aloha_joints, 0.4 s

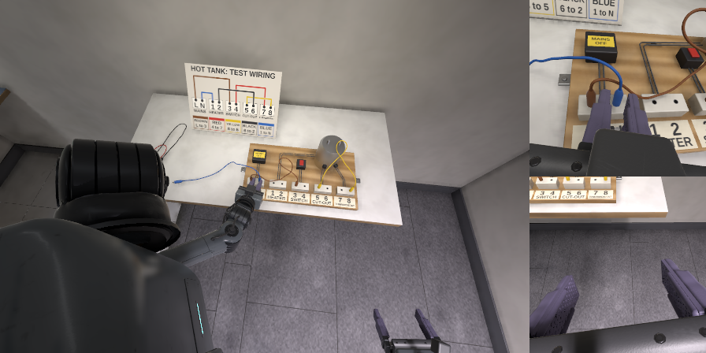R joints 34 49 -60 100 -35 -7 -143, 494 -102 1062, 33 68 -65, 94 -32 14, 94. L joints -32 -10 11 99 36 -7 12, 281 448 927, 52 71 -47, 80 -60 -2, 18. Torso joints 656. Base. Head 71 63. Camera 181 59 1769, 15 43 -89, 95 -33 0
[-0.560, -0.183, 0.184, 1.730, 0.627, -0.123, 0.206, 0.19, 0.602, 0.847, -1.053, 1.753, -0.619, -0.116, -2.494, 1.00, 0.656, 0.000, 0.000, 0.000, 1.238, 1.099]

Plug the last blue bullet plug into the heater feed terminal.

[-0.782, -0.080, 0.226, 2.140, 0.525, -0.612, -0.014, 0.43, 0.602, 0.846, -1.053, 1.753, -0.619, -0.117, -2.494, 1.00, 0.656, 0.000, 0.000, 0.000, 1.236, 1.099]
